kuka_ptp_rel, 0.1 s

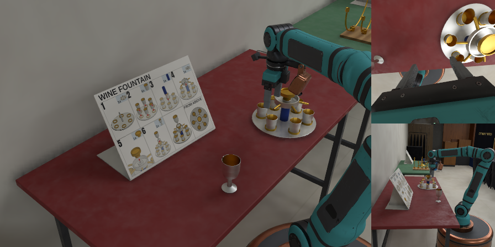R joints 57 -21 120 0 81 140, 263 -316 186, 0 -1 -100, -29 -96 1, 81. Camera 214 928 899, 23 -80 -56, -96 -27 -1

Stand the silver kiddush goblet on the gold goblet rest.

PTP_REL {A1 -3.68, A2 -1.29, A3 0.78, A4 0.09, A5 0.86, A6 1.30}
